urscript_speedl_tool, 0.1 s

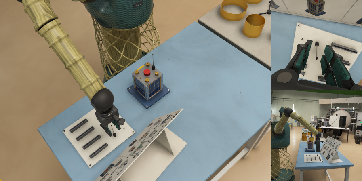R -195 1083 559, 0 100 1, -77 1 -64, 34. Base. Camera 2056, -7 82 57, 100 8 0

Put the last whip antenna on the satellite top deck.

speedl(in_tool([0.001, 0.001, 0.011, 0.00, 0.00, 0.00]), a=5)
rq_move(177)
set_base([0.000, 0.000, 0.00])
